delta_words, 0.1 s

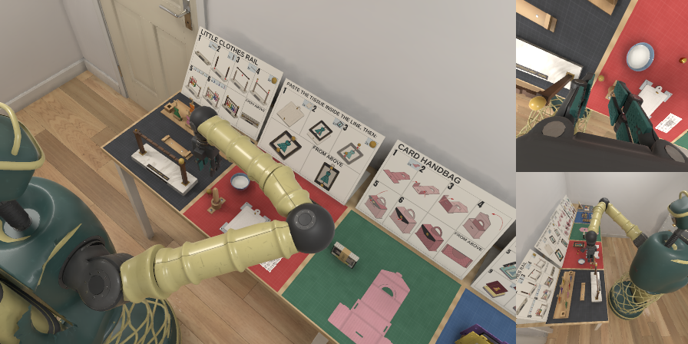R -120 1158 823, 0 100 0, 87 0 -49, 36. Base. Camera 1310, 3 82 57, 100 -4 0

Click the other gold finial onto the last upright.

R right 3 down 47 near 1 tipaway 0 B500500500
